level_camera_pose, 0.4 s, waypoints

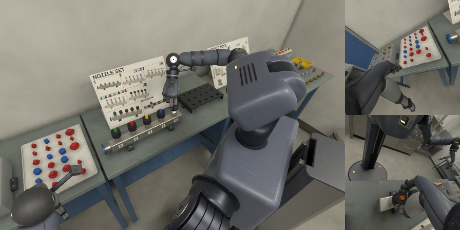R 13 626 715, 1 100 0, -10 0 -99, 33, tips 15 22 124, 24 70 125, 6 70 125, -10 42 56, -22 42 51. L -360 593 208, 0 100 0, 83 0 -56, 96, tips 15 12 123, 21 -106 124, 4 -106 125, -13 -107 122, -28 -104 102. Base. Camera 761, 1 70 71, 100 -1 0
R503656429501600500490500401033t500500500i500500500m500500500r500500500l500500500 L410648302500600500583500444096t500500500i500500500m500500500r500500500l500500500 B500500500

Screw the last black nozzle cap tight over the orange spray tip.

R503659429501600500490500401018t501520495i499489497m500490497l501500500
